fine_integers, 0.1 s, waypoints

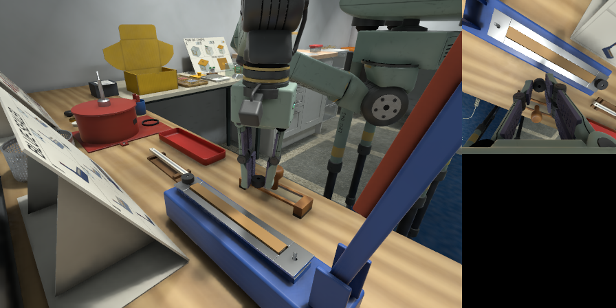R 715 22 941, 1 0 -100, 51 -86 0, 23. Base. Camera 979 268 1161, -57 -69 -46, -77 64 0
71469,2247,94079,30291,8257,165,2256,0,0,0

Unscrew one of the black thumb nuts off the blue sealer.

68864,-4261,89795,31157,3550,-17,1880,-6,47,1
